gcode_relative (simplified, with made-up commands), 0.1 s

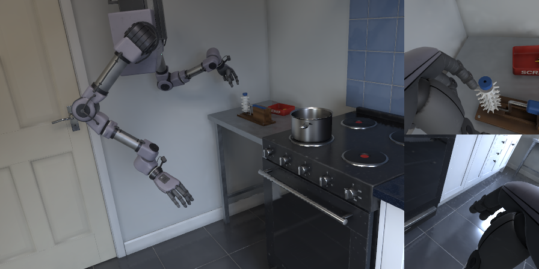R 116 -285 757, 31 9 -95, 66 -74 15, 96, tips 15 -12 123, 26 105 124, 5 106 125, -16 106 122, -40 102 103. L 452 446 1076, 28 -20 -94, -44 -90 6, 41, tips 15 -8 125, 24 -85 126, 5 -43 74, -11 -40 66, -27 -38 59. Camera 246 -1554 1476, -1 94 -33, 99 -3 -10

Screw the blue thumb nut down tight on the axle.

M2
